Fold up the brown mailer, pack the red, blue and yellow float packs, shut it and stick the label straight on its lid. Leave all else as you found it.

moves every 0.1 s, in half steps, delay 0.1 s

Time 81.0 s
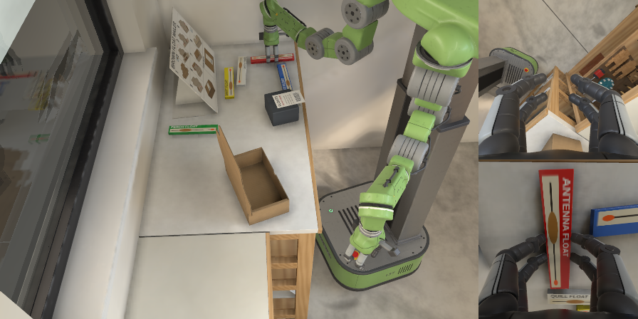C549 R515814677500600499502499400034t518475646i518525646m482525646r482475646e562757616 L568790408500600500425500433037t518526647i518474647m482474647r482526647e606753469

R502402498
R501400492500502500500
R496420465500514500500
R490448431498526500500 L502500498
R486474410498532500500
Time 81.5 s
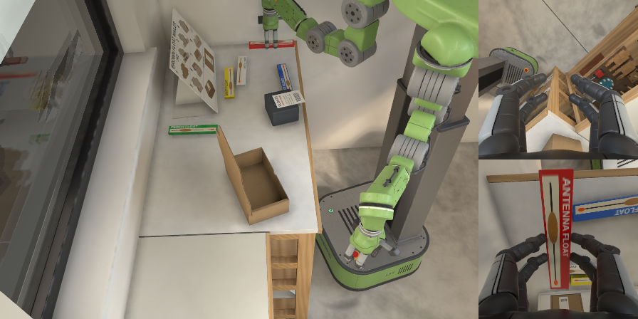C549 R515793672500600500495500400034t518475646i518525646m482525646r482475646e562750615 L568790408500600500425500433037t518526647i518474647m482474647r482526647e606753469

R484490399498536500500
R483498395498540498500
R483500395498540498500
R485500396498538500500
R485500396498538500500
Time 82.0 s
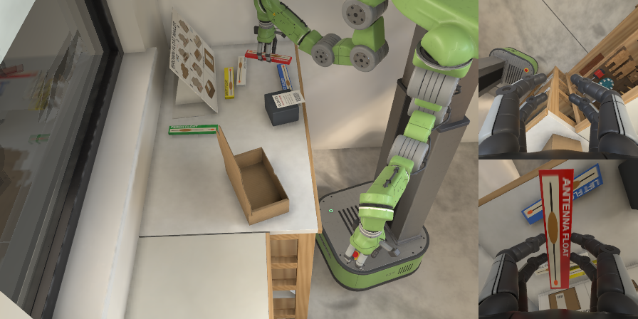C549 R509791642500600501458501409034t518475646i518525646m482525646r482475646e567755597 L568790407500600500425500433037t518526647i518474647m482474647r482526647e606753469

R483500395498540500500
R483500395498540500500
R483500395496538499500
R485500396496538501500
R485500396498538502500
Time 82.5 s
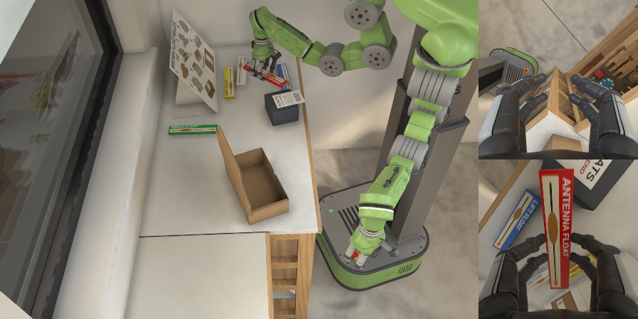C549 R505791616500600501431501428034t518475646i518525646m482525646r482475646e570757589 L568790407500600500425500433037t518526647i518474647m482474647r482526647e606753469

R483500395498536500500
R483500395498532500500
R485500396498528500500
R485500396498522500500
R483500395498516502500
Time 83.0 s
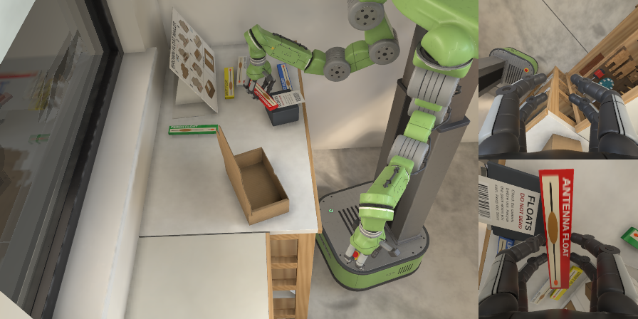C549 R499792585501600501412501453034t518475646i518525646m482525646r482475646e571757581 L568790407500600500425500433037t518526647i518474647m482474647r482526647e606753469

R483498395498510502500
R485498396498506500500
R485498396498504500500
R483500395498504502500
R483498395
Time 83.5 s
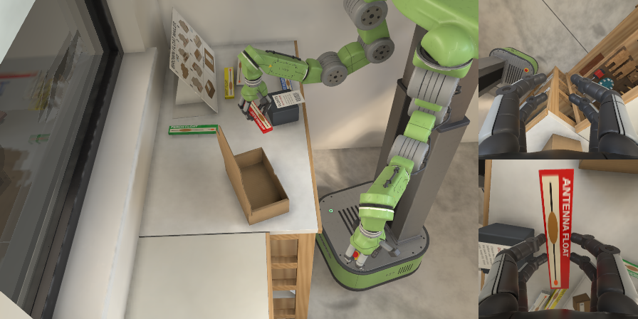C549 R494792557500600501409501459034t518475646i518525646m482525646r482475646e563757574 L568790407500600500425500433037t518526647i518474647m482474647r482526647e606753469

R485498396498504502500
R485498396
R484498397496504501500
R484498397496504501500
R485498396498504502500
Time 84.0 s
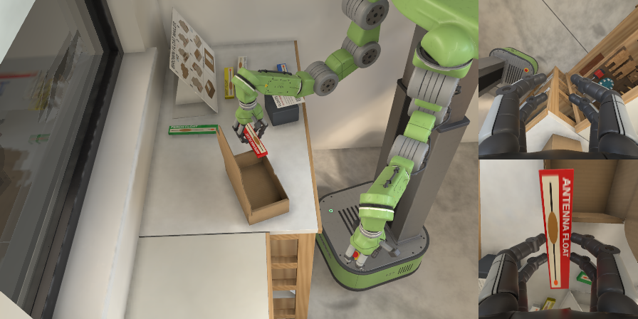C549 R489792528500600500407501462034t518475646i518525646m482525646r482475646e553757562 L568790407500600500425500433037t518526647i518474647m482474647r482526647e606753469

R485498396
R484496401498504502500
R488496421
R492496444498502502500
R497496471
